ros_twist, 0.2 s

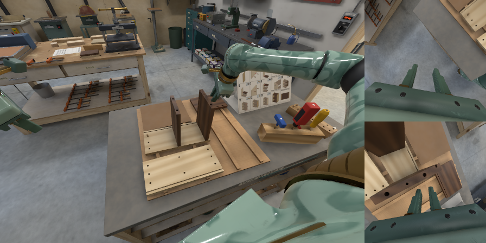R 488 -420 1092, 37 -1 -93, 83 -44 34, 18. L 546 183 1186, 38 0 -92, -85 -40 -35, 40. Base. Head -30 45. Camera 113 -41 1453, 61 -35 -71, -50 -87 0

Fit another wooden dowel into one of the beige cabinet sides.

right_twist: {linear: {x: 0.000, y: 0.002, z: 0.000}, angular: {x: 0.00, y: 0.00, z: 0.00}}
right_gripper: {position: 0.018}
left_twist: {linear: {x: 0.000, y: 0.000, z: 0.000}, angular: {x: 0.00, y: 0.00, z: 0.00}}
left_gripper: {position: 0.040}
cmd_vel: {linear: {x: -0.007, y: -0.025}, angular: {z: 0.00}}
head: {pan: 0.00, tilt: 0.00}
